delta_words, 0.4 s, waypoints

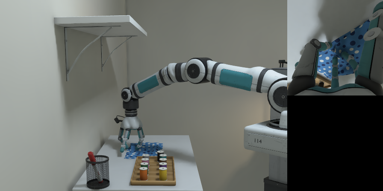R -61 440 1628, 2 100 0, 100 -2 -7, 39, tips 0 -27 146, 113 -37 129, 16 23 147, -17 23 146, -110 -36 132. Camera 1410, 0 12 99, 100 2 0

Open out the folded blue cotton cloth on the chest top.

R down 4 close 7t500505498i499501501m497495498r503496498l499500499
